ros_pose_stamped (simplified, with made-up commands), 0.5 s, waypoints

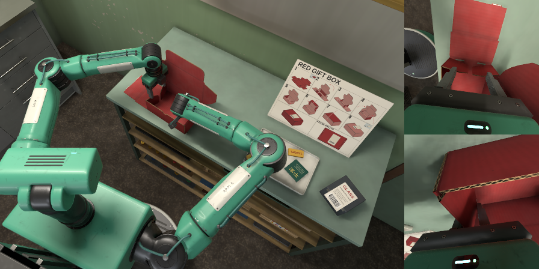R 635 -83 33, 49 -10 -87, 20 98 0, 26. L 640 112 81, 1 0 -100, 98 -20 1, 72. Base. Camera 32 -319 1060, 44 15 -88, 41 -91 5
right_pose: {position: {x: 0.6348, y: -0.0834, z: 0.0329}, orientation: {x: 0.099, y: 0.961, z: -0.027, w: 0.258}}
right_gripper: {position: 0.0262}
left_pose: {position: {x: 0.6400, y: 0.1123, z: 0.0808}, orientation: {x: 0.775, y: 0.632, z: 0.006, w: 0.002}}
left_gripper: {position: 0.0725}
base: {forward: 0.0000, left: 0.0000, turn_left: 0.000}

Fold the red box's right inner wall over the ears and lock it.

right_pose: {position: {x: 0.6330, y: -0.0943, z: 0.0341}, orientation: {x: 0.100, y: 0.961, z: -0.029, w: 0.256}}
right_gripper: {position: 0.0062}
left_pose: {position: {x: 0.6390, y: 0.1123, z: 0.0695}, orientation: {x: 0.773, y: 0.634, z: 0.002, w: -0.001}}
left_gripper: {position: 0.0727}
